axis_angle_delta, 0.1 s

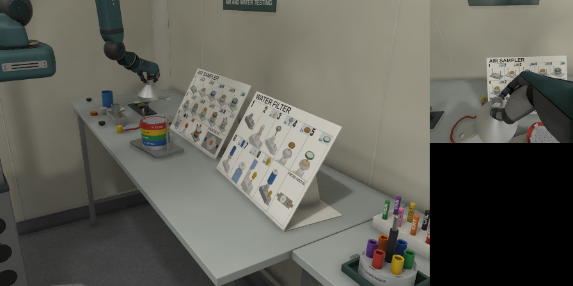R 550 173 1096, 29 60 -75, 90 -44 0, 13, tips 15 27 124, 15 66 125, 7 45 63. Base. Camera -107 -1255 1412, 53 77 -36, 82 -57 0

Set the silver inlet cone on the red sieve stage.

position: 0.0 0.0 0.0; rotation: 0.71 -0.28 0.65 0.2; gripper: 0.0; thumb: 0.2 1.7 -0.5; index: 0.2 -1.7 -0.5; middle: 0.0 0.0 0.0
base: -3.5 0.2 -5.6
